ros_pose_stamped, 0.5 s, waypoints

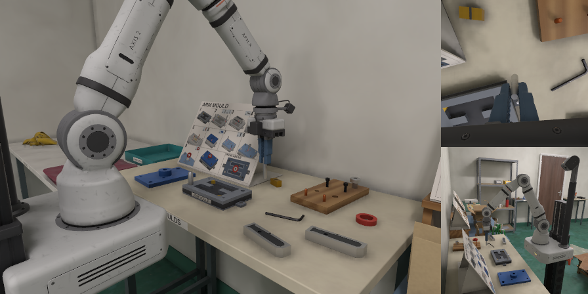R 513 -106 124, 0 -1 -100, -25 -97 1, 10. Camera -190 -587 344, 71 67 -21, 68 -73 -2
pose: {position: {x: 0.5133, y: -0.1063, z: 0.1238}, orientation: {x: 0.992, y: -0.125, z: 0.003, w: 0.004}}
gripper: {position: 0.0105}

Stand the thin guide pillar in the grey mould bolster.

pose: {position: {x: 0.4670, y: -0.0610, z: 0.0943}, orientation: {x: 0.992, y: -0.126, z: 0.001, w: 0.003}}
gripper: {position: 0.0007}
